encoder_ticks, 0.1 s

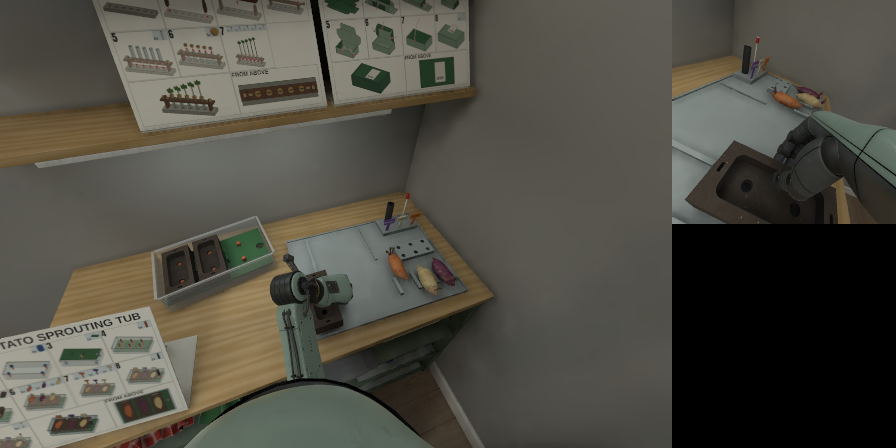R joints 1 1 123 -37 -104 78, 510 -122 62, 26 2 -97, 2 -100 -2, 8, tips 19 43 148, 30 69 150, 8 70 149, -13 49 74. Torso joints 676. Base. Camera 108 -22 798, 68 -19 -71, -27 -96 0
2055,2059,3443,1628,862,2933,8,19,43,148,30,69,150,8,70,149,-13,49,74,676,0,0,2048

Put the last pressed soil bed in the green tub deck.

2052,2092,3483,1614,808,2890,0,24,77,132,27,51,142,7,54,141,-13,49,72,676,0,0,2048
